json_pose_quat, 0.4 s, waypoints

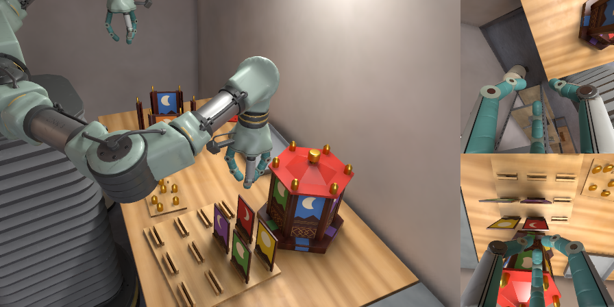R 441 -535 197, 0 1 -100, 53 84 1, 17, tips 0 -16 146, 14 8 147, -15 8 147. L 450 220 283, 0 0 -100, 0 -100 0, 43, tips 0 30 147, 25 -15 147, -25 -15 147. Base. Camera 60 -1008 713, 46 66 -60, 83 -55 4
{"right": {"position": [0.441, -0.535, 0.197], "rotation": [0.003, -0.278, -0.960, -0.004], "gripper": 0.017, "thumb": [0.000, -0.016, 0.146], "index": [0.014, 0.008, 0.147], "middle": [-0.015, 0.008, 0.147]}, "left": {"position": [0.450, 0.220, 0.283], "rotation": [0.001, -1.000, 0.000, 0.001], "gripper": 0.043, "thumb": [0.000, 0.030, 0.147], "index": [0.025, -0.015, 0.147], "middle": [-0.025, -0.015, 0.147]}, "base": [0.000, 0.000, 0.000]}

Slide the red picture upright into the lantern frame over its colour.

{"right": {"position": [0.441, -0.537, 0.177], "rotation": [0.003, -0.291, -0.957, -0.003], "index": [0.015, 0.009, 0.147]}, "left": {"rotation": [0.000, -1.000, 0.000, 0.001], "gripper": 0.044, "index": [0.026, -0.015, 0.147], "middle": [-0.026, -0.015, 0.147]}}
